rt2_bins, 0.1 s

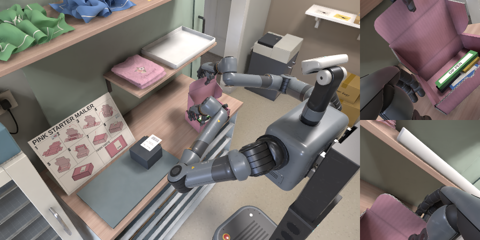R 642 -59 1106, 24 -1 -97, 97 -6 24, 31, tips 17 23 124, 26 70 125, 6 70 125, -15 70 121. L 521 71 973, 1 0 -100, -98 18 -1, 35, tips 17 -21 123, 26 -73 124, 6 -72 124, -15 -73 121. Base. Camera -167 750 1933, 55 -44 -71, -62 -78 0

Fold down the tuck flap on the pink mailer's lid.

0 128 128 128 128 128 128 173 128 128 128 128 128 128 128 128 128 128 128 128 128 128 128 128 128 128 161 128 128 128 128 128 128 128 128 128 128 128 128 128 128 128
